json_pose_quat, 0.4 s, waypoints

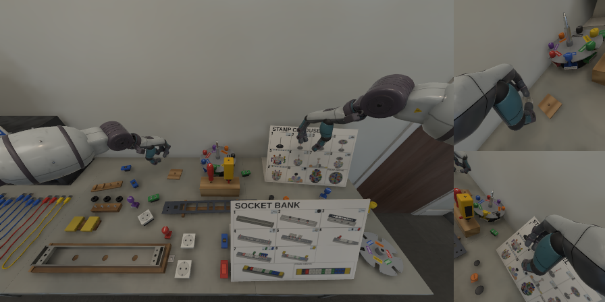R 658 -324 1084, -1 0 -100, 90 43 -1, 35, tips 21 30 153, 34 86 155, 9 86 154. L 733 327 917, 2 0 -100, -91 41 -2, 5, tips 24 -40 133, 26 -77 135, 9 -55 85. Base. Head 0 42. Camera 196 0 1457, 74 0 -67, 0 -100 0
{"right": {"position": [0.658, -0.324, 1.084], "rotation": [0.005, -0.534, -0.845, 0.000], "gripper": 0.035, "thumb": [0.021, 0.030, 0.153], "index": [0.034, 0.086, 0.155], "middle": [0.009, 0.086, 0.154]}, "left": {"position": [0.733, 0.327, 0.917], "rotation": [0.008, -0.544, 0.839, -0.007], "gripper": 0.005, "thumb": [0.024, -0.040, 0.133], "index": [0.026, -0.077, 0.135], "middle": [0.009, -0.055, 0.085]}, "base": [0.000, 0.000, 0.000], "head": [0.000, 0.734]}

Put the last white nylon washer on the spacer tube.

{"right": {"index": [0.034, 0.086, 0.154]}, "left": {"position": [0.767, 0.187, 0.961], "rotation": [0.005, -0.421, 0.907, -0.009], "gripper": 0.003, "thumb": [0.024, -0.042, 0.133], "index": [0.026, -0.074, 0.134]}}
